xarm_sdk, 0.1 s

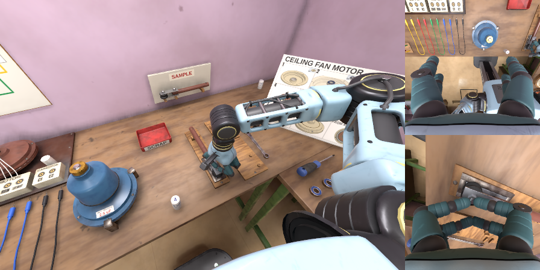R 360 -215 41, 3 -7 -100, 92 39 0, 3, tips 19 -10 108, 19 9 109, -19 5 107, -19 -5 107. L 412 241 459, 0 0 -100, 0 -100 0, 112, tips 19 66 131, 19 -66 131, -19 -66 131, -19 66 131. Base. Head -25 47. Camera 125 -34 515, 62 -29 -73, -42 -91 0
right.set_servo_cartesian([359.5, -215.2, 40.7, -179.8, 4.6, 113.2])
right.set_gripper_position(24)
right.move_thumb(18.6, -10.1, 108.2)
right.move_index(18.6, 9.2, 108.6)
right.move_middle(-18.6, 5.1, 107.0)
right.move_ring(-18.6, -5.1, 107.0)
left.set_servo_cartesian([412.0, 240.7, 459.2, 180.0, 0.1, 0.0])
left.set_gripper_position(850)
left.move_thumb(18.6, 66.1, 131.0)
left.move_index(18.6, -66.1, 131.0)
left.move_middle(-18.6, -66.1, 131.0)
left.move_ring(-18.6, 66.1, 131.0)
base.move(0.0, 0.0, 0.0)
head.move(-25.0, 47.0)

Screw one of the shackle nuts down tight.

right.set_servo_cartesian([346.0, -216.6, 39.3, -179.5, 5.0, 71.8])
right.set_gripper_position(4)
right.move_thumb(18.6, -1.1, 101.1)
right.move_index(18.6, -5.8, 96.6)
right.move_middle(-18.6, -5.9, 98.0)
right.move_ring(-18.6, 6.8, 97.1)
left.set_servo_cartesian([412.0, 240.7, 459.2, 180.0, 0.0, 0.0])
